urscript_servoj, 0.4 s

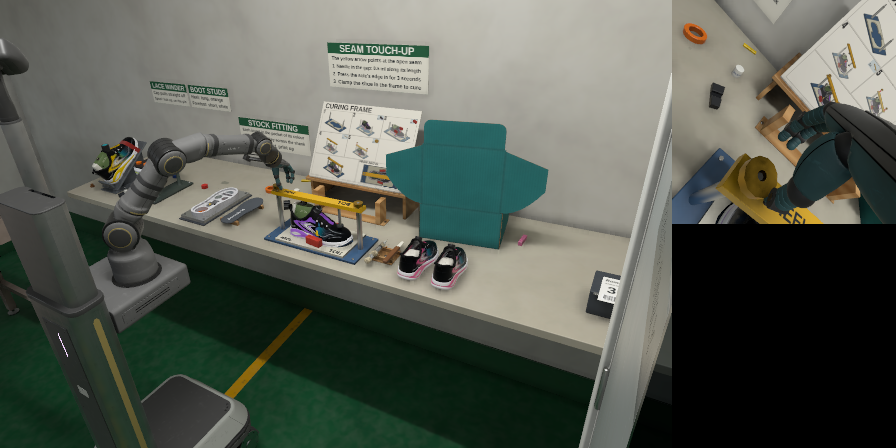R joints 48 34 33 76 -4 40 -23, 589 -190 185, 0 0 -100, 100 0 0, 49, tips 2 12 103, 18 73 105, 3 73 105. Torso joints 502. Base. Camera -683 -1275 922, 72 50 -48, 53 -84 -7
servoj([0.8323, 0.5936, 0.5700, 1.3319, -0.0733, 0.6965, -0.4014])
rq_move(101)
set_thumb([0.002, 0.012, 0.103])
set_index([0.018, 0.073, 0.105])
set_middle([0.003, 0.073, 0.105])
set_torso([0.502])
set_base([0.000, 0.000, 0.0000])

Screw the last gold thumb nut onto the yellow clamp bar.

servoj([0.8514, 0.5639, 0.5921, 1.3869, -0.0707, 0.6714, -0.3961])
rq_move(63)
set_thumb([0.011, 0.002, 0.104])
set_base([0.000, 0.000, 0.0005])
